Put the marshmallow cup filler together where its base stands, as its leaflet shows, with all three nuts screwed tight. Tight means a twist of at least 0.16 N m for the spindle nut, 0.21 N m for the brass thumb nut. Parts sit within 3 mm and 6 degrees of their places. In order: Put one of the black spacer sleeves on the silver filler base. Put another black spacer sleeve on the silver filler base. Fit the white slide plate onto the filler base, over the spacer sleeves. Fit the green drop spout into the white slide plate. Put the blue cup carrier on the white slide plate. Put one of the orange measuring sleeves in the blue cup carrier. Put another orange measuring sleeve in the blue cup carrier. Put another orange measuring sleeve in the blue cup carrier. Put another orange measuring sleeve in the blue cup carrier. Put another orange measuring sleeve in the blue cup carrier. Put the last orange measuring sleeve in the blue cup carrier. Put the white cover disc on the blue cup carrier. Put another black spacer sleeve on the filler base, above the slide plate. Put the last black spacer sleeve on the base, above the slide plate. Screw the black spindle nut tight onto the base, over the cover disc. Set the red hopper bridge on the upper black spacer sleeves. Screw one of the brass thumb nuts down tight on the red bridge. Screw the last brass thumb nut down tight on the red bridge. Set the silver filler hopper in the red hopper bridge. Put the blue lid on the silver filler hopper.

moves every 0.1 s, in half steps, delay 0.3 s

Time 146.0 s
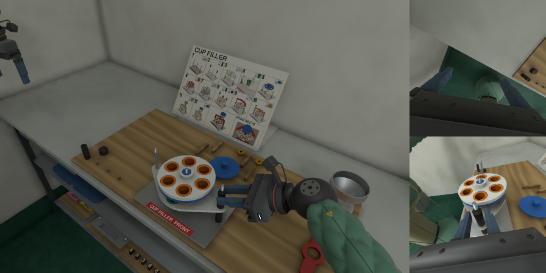C538 R515628355418544538542501591029e572592209 L343603451500600500594500466110e237566384

R531450486500500496500
R493452505498500494500
R456454526495500493500
R424462543495498487500
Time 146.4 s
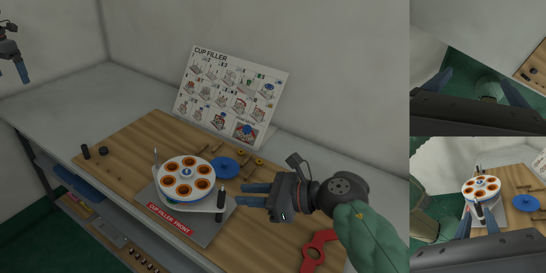C538 R525620351419544538543500590029e570592204 L344603450500600500594500466110e237566384

R406472550493498481500
R398480553491500478500e521476601 Le507500506
R395486555490500474500e520466615
R389488557488502470500e515460636
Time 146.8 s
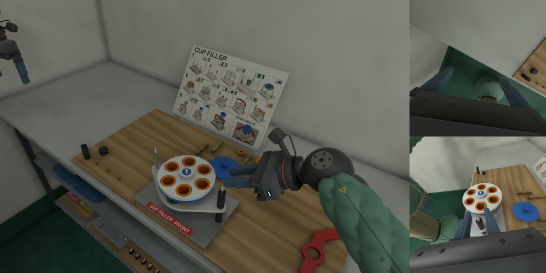C538 R515612358422552536542500591029e573591210 L343603451500600500594500466110e237566384

R387494558486500471500e509454647
R398500551488500475503
R398500551488500475500
R398502551489502472500e479444657
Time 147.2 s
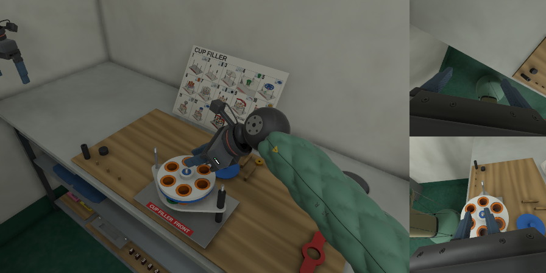C538 R495610368433567531542499591029e576584233 L343603450500600500594500466110e237565384

R398504551489500472500e467438660
R400508551487500473500e454438660
R398510551487500473500e438436664
R401512550490500474500e428438654
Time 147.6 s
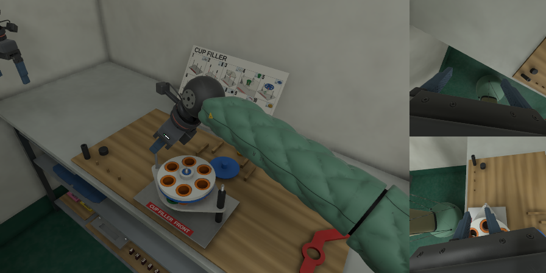C538 R472611380448582524542500591032e574573264 L343603451500600500594500466110e237565384

R401514550490500474500e414442652
R399518549489500472500e402450653
R403522549490500474500e395456641
R403528549490500474500
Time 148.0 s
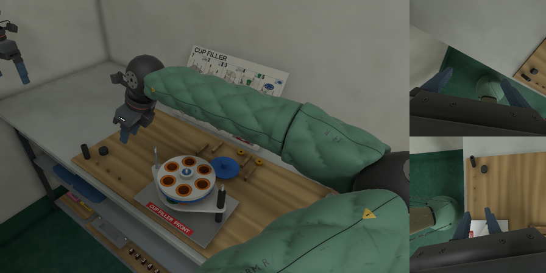C538 R447614394468594514542500591032e562559297 L343604451500600500594500466110e237565383

R407530548490500474500
R408540545491500478503
R412548544493500483500e384504602
R420558538496500489500e397518588
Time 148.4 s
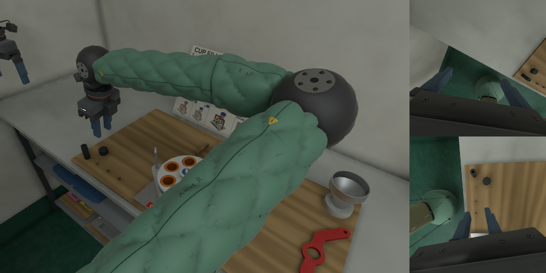C538 R426620405488599506542500591032e539547328 L343604451500600500594500466110e237565383

R443564529498500494500e425534566
R466560518499500498500
R485546506
R496524500
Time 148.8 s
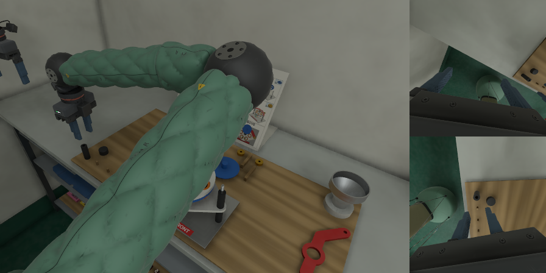C538 R407632415500600500542500591035e515546349 L343604451500600500594500466110e237565384

hold
hold
hold
hold
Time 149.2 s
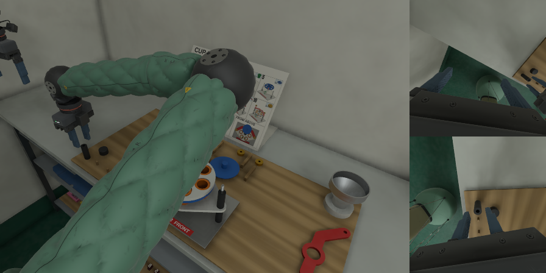C538 R404641417500600499542500591035e509551355 L343603451500600500594500466110e237565384

R501498497
hold
R505498496
hold
R503496497
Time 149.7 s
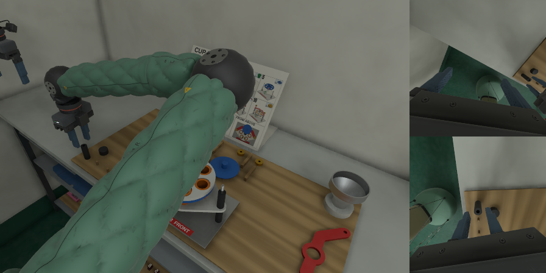C538 R404641417500600500542500591035e509552355 L343604451500600500594500466110e237565383

hold
hold
R501506497
R501516497502502499500
R500526496
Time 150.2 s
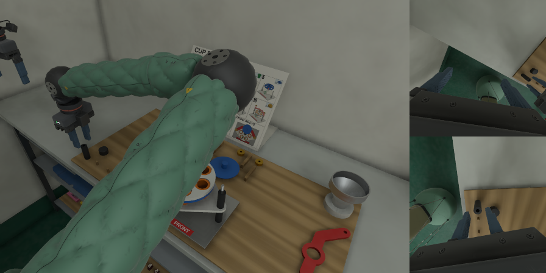C538 R404641416500600500542500591035e510552355 L343604451500600500594500466110e237565384

R501528497
R501522497
R501512497
R501504497
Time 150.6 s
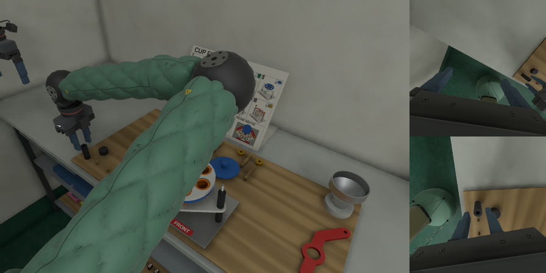C538 R404645416500600500542500591035e509553356 L343604451500600500594500466110e237565384

hold
hold
R501496497500500500480
hold
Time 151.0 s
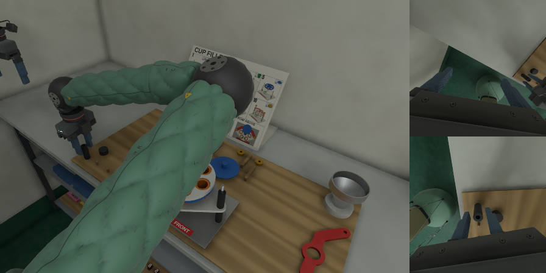C538 R404649416500600500543500591035e509555356 L343604451500600500594500466110e237565384

hold
hold
hold
hold
R501498497500500500494
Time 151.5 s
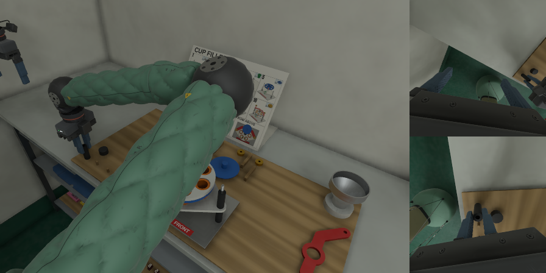C538 R404649416500600500542500591019e509555357 L343604451500600500594500466110e237565384

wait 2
R501486497
R501470497
R507456495
R520446490e510480487
R545438478e533474470
R571432467e554476453
